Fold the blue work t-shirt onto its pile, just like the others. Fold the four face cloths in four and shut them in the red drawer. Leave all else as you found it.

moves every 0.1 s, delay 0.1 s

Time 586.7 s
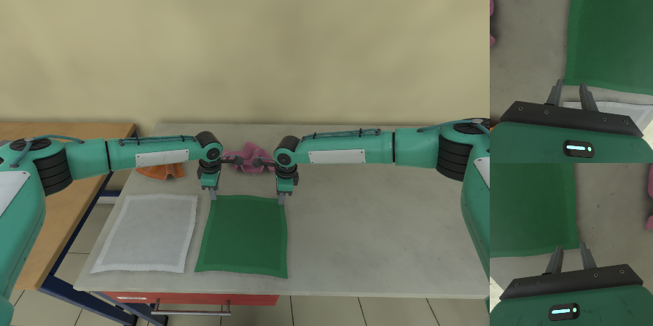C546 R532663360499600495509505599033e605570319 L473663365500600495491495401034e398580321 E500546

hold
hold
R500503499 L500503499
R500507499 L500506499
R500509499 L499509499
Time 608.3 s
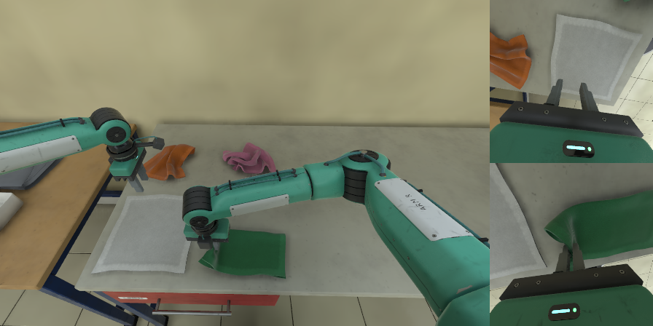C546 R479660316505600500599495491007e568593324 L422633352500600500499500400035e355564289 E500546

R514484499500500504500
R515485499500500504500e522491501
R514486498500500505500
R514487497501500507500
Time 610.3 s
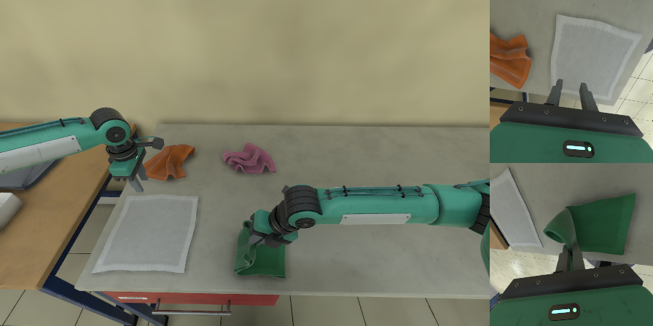C546 R508650314452588504587548492006e626593300 L422633352500600500499500400035e355564289 E500546

R515510497501500510500
R514511498501500510500
R514512498501500510500
R513513498501500510500
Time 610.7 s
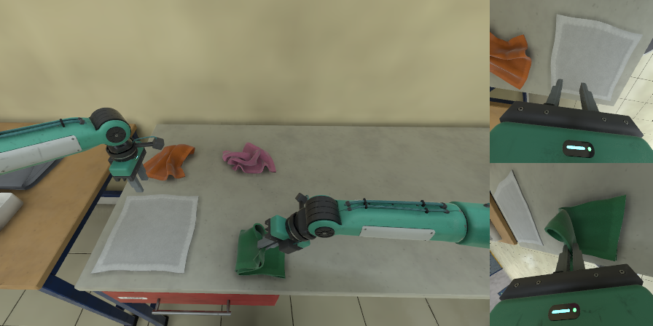C546 R513655313440580505580560493006e635595289 L422633352500600500499500400035e355564289 E500546

R512513498500500508500
R510513498500500506500
R509514498500500505500
R509515498500500504500
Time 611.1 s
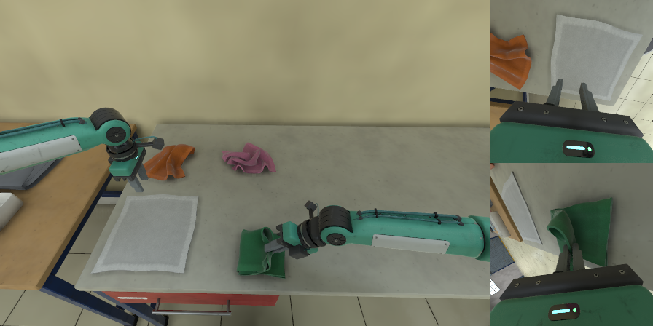C546 R517660313433574506574567494006e639595283 L422633352500600500499500400035e355564289 E500546

R508515498501500504500
R506514498501500504500
R504509498
hold
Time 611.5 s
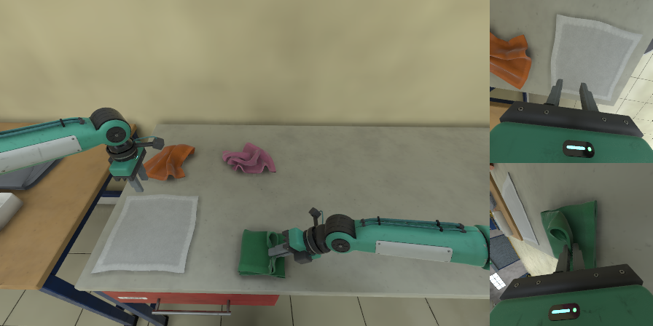C546 R520666312430571506570571494006e641596279 L422633352500600500499500400035e355564289 E500546

hold
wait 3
R499499499
hold
hold
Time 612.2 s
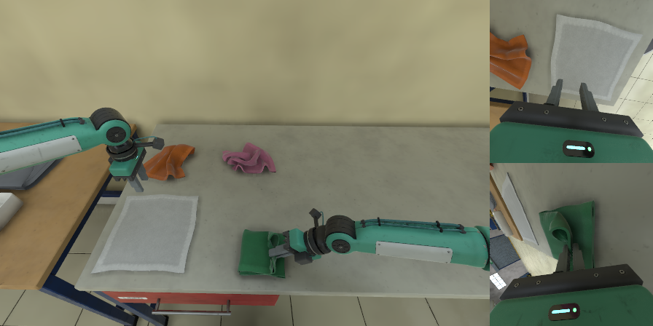C546 R520667312430571506570571494006e641597279 L422633352500600500499500400035e355564289 E500546

hold
R501500499
R502501499500500500505
hold
R501499498
R501498498500500500503
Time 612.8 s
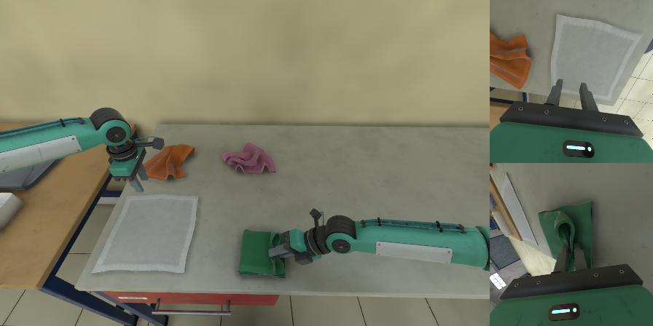C546 R521667312430571506570571494012e641596279 L422633352500600500499500400035e355564289 E500546

R501498499500500500510
R501498499
R502498499
R504497499
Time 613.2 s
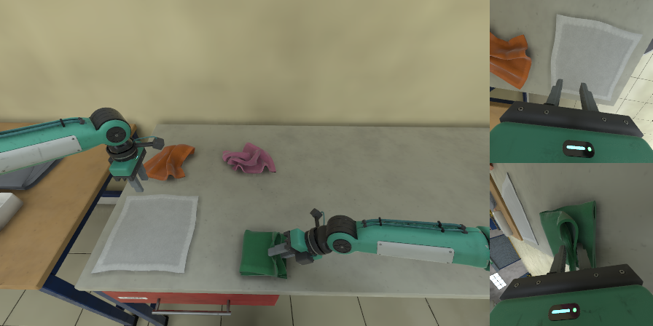C546 R521666312430571506570571494022e642596278 L422633352500600500499500400035e355564289 E500546

R507497499500500499500
R511497498500501498500
R515498498500501498500
R517497497500500498500e508488494
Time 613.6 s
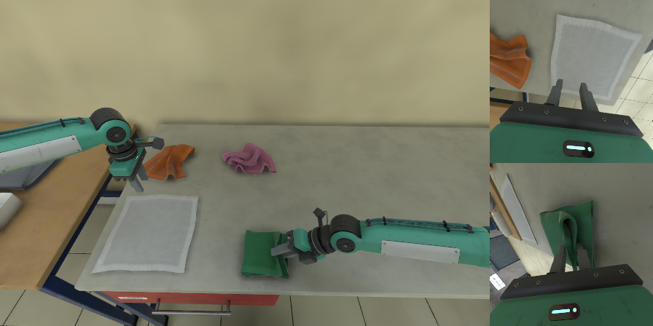C546 R525666312431572507572569493022e644593276 L422633352500600500499500400035e355564289 E500546

R516497497500500498500e508487495
R513496498500500498500
R510497499500499498504
R506495500502495494500
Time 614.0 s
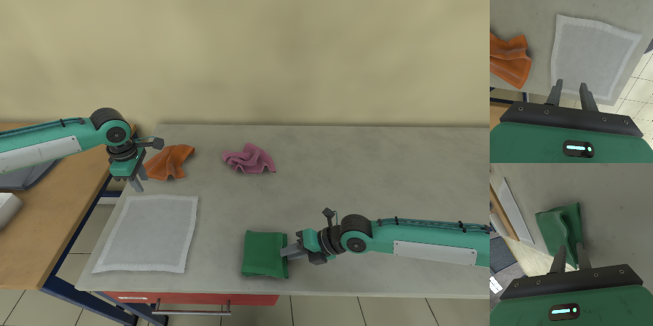C546 R531665311433574506573567493022e647589273 L422633352500600500499500400035e355565289 E500546

R503493501504490489505
R501491502505488487500
R501489504505487487507
R500487505505487487500
